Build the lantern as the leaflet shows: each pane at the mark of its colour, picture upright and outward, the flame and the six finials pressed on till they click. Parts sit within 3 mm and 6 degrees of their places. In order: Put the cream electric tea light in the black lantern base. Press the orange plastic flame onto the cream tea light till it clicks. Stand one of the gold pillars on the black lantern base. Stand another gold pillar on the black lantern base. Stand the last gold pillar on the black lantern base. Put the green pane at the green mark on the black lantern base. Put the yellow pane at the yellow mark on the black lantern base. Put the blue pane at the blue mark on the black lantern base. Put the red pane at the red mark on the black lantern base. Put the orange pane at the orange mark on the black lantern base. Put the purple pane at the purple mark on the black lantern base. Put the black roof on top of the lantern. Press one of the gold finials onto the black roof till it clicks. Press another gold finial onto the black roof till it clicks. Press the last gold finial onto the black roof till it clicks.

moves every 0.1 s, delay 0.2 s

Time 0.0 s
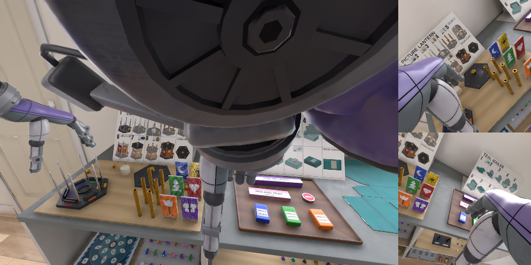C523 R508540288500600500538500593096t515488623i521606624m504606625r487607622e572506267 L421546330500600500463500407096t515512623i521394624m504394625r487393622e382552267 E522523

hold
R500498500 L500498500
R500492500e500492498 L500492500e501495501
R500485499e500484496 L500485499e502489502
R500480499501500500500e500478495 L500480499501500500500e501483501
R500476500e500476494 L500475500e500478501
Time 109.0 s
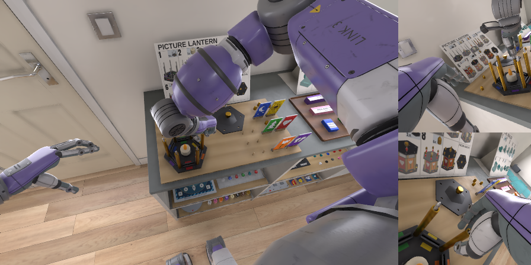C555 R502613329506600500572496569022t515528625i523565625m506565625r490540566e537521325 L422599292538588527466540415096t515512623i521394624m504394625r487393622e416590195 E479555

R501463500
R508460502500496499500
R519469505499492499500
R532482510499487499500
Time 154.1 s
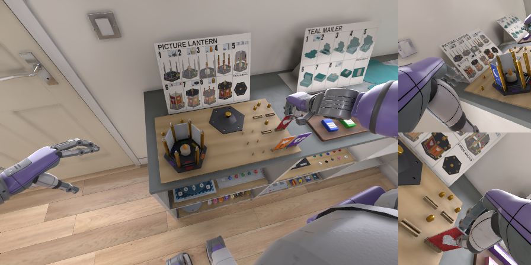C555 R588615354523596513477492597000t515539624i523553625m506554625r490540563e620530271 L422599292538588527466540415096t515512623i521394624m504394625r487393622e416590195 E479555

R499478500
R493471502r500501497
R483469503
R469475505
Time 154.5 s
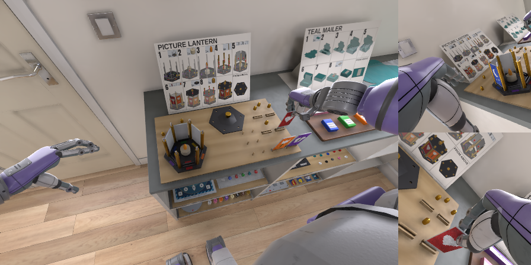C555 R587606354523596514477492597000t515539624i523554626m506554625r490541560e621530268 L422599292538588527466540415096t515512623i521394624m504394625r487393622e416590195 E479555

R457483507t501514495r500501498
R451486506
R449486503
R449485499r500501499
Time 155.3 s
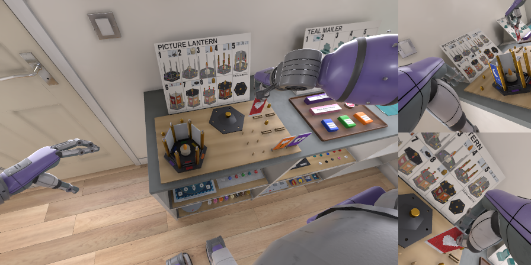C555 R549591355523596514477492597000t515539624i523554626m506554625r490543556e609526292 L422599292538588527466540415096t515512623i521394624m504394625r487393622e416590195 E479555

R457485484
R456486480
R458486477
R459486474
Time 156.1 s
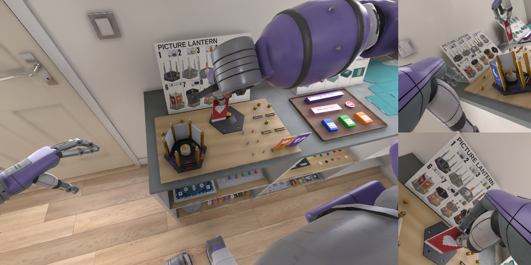C555 R511578335523596514477492597000t515539624i523554626m506554625r490543556e579518318 L422599292538588527466540415096t515512623i521394624m504394625r487393622e416590195 E479555

R464487459e439471513
R468488458e436461504
R472493461e439462496
R481509471e450475494
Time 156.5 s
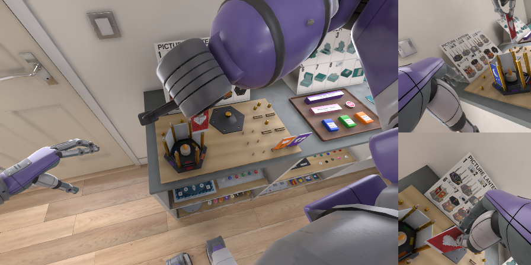C555 R496572317523596514476492597000t515539624i523554626m506554625r490543556e553506323 L422599292538588527466540415096t515512623i521394624m504394625r487393622e416590195 E479555

R489523482e460488494
R496534492e471508499
R499541498500500500500
R500544500
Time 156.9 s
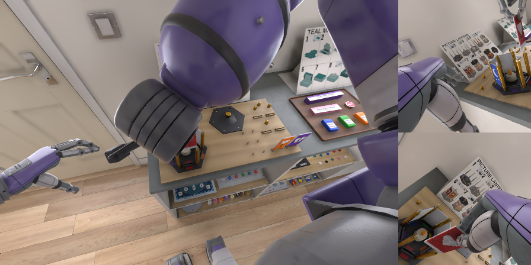C555 R490581308523596514476492597000t515539624i523554626m506554625r490543556e535501322 L422599292538588527466540415096t515512623i521394624m504394625r487393622e416590195 E479555

R500542500
R500536500
R500527500e497525502
R500520500e499521502
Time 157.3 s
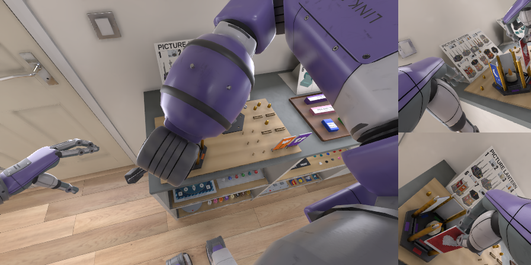C555 R490599308524596514476492597000t515539624i523554626m506554625r490543556e528515323 L422599292538588527466540415096t515512623i521394624m504394625r487393622e416590194 E479555

R500515500e499514501
R500508500
R500502500
hold
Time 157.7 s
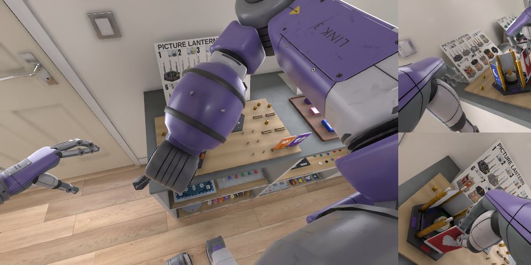C555 R490605308523596514476492597000t515539624i523554626m506554625r490543556e528521324 L422599292538588527466540415096t515512623i521394624m504394625r487393622e416590195 E479555

hold
R500500502
R499501504499500501500
R498502506499501502500
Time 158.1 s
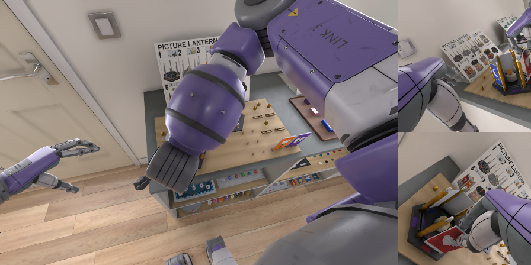C555 R490606308523596514476492597000t515539624i523554626m506554625r490543556e528522324 L422599292538588527466540415096t515512623i521394624m504394625r487393622e416590195 E479555

R498503508499501503500
R499504506
R500504503
R500505500
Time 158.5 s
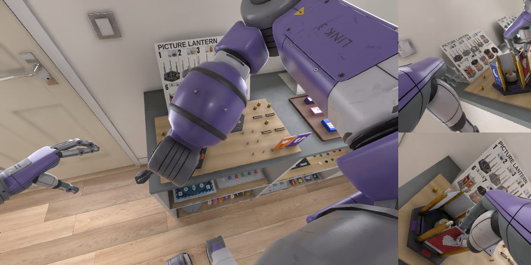C555 R489607311521597512477493597000t515539624i523554626m506554625r490543556e531522325 L422599292538588527466540415096t515512623i521394624m504394625r487393622e416590195 E479555

R500506500i498491496
R500507500
R500507500
R500507500499500500500
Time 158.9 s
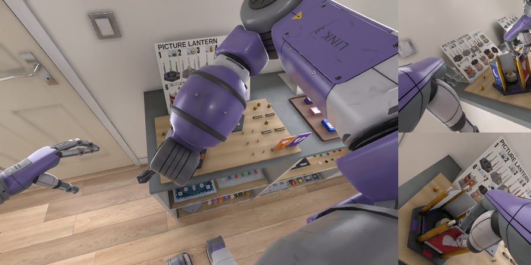C555 R489610311520597512477493597000t515539624i523553625m506554625r490543556e530523325 L422599292538588527466540415096t515512623i521394624m504394625r487393622e416590195 E479555

R499505501497500500500
hold
R500501500
hold
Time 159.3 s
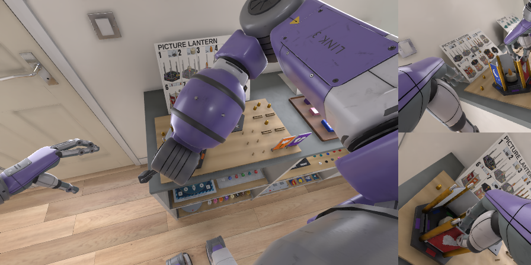C555 R489612311520597509477495597000t515539624i523553625m506554625r490543556e531524325 L422599292538588527466540415096t515512623i521394624m504394625r487393622e416590195 E479555

R501501500
Rt501511496i499493497m500496498
Rt500504499i500498499m500499499
R500501500500500499500t500499500i500501500m500501500
Rt500499500i499501500m500501500
Rt500498500i499502500m500502500
Rt500498500i500502500m500502500
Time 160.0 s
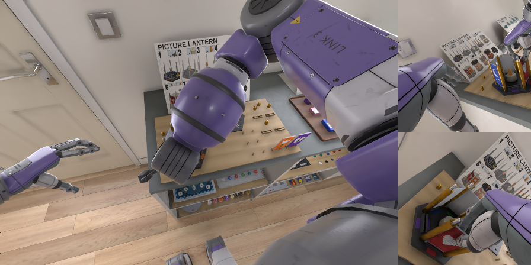C555 R489612311521597509477495597001t515538624i524554625m506555625r490543556e531524325 L422599292538588527466540415096t515512623i521394624m504394625r487393622e416590195 E479555

Rt500494500i500507500m500506500r500499501
Rt500492500i500509500m500508500r500499505
Ri500508500r500499505
Ri501504500m500504501r500499505
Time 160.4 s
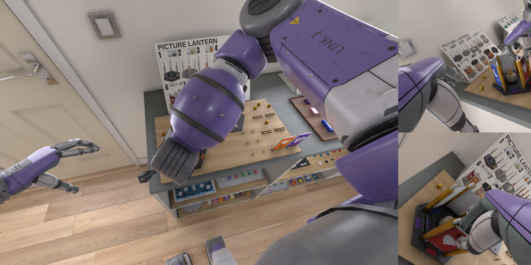C555 R489612311521597509477496597007t515535624i523557625m506558625r490543556e531525325 L422599292538588527466540415096t515512623i521394624m504394625r487393622e416590195 E479555

Rr500499505
Rr500499504
R500499500r500499503
R500492500
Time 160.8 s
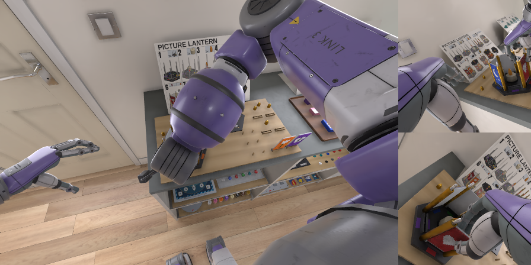C555 R489612311521597509477496597021t515529624i524565625m506565625r490541563e531525325 L422599292538588527466540415096t515512623i521394624m504394625r487393622e416590195 E479555

R501483500
R500469500
R501459501
R506460508500501501500
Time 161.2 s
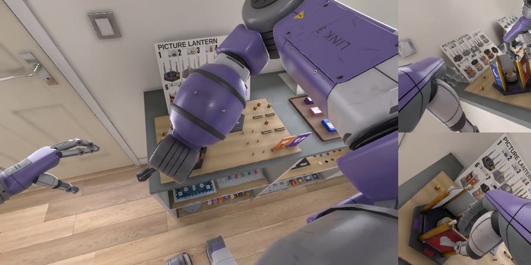C555 R489607311521597509477496597021t515529624i524565625m506565626r490540566e533519325 L422599292538588527466540415096t515512623i521394624m504394625r487393622e416590195 E479555

R512469516
R521484526500500502500
R529497533499499503500
R534504535499499503500e564505493
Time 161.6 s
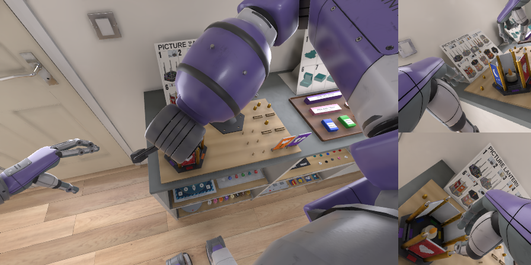C555 R493591316520598510478495597021t515529624i524565625m506565626r490540566e546508324 L422599292538588527466541415096t515512623i521394624m504394625r487393622e416590195 E479555

R537505532500500503500e567515488
R540506528500500504500e570524481
R541507523500500504500e569530473
R543506519501500503500e567532465
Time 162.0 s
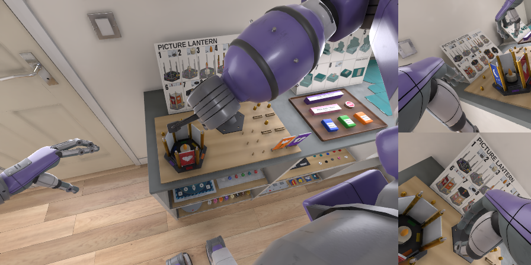C555 R508593331515599508477495597021t515529624i524565625m506565626r490540566e576514319 L421599292538588527466541415096t515512623i521394624m504394625r487393622e416590195 E479555

R544504515501500503500e557521460
R546507510500500503500e552518454
R547506506500500504500
R549506501500500504500
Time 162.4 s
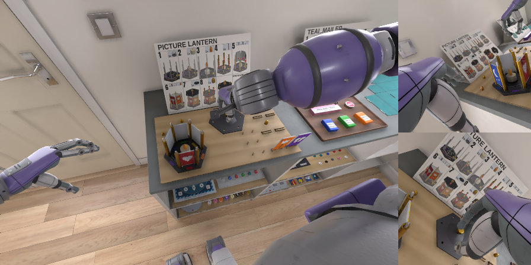C555 R527595338510599508477494597021t515529624i524565625m506565626r490540566e602524301 L422599292538588527466540415096t515512623i521394624m504394625r487393622e416590194 E479555

R551506497500500504500
R553506493500500503500
R553506489500500503500e524509431
R553506484500499504500e516507429
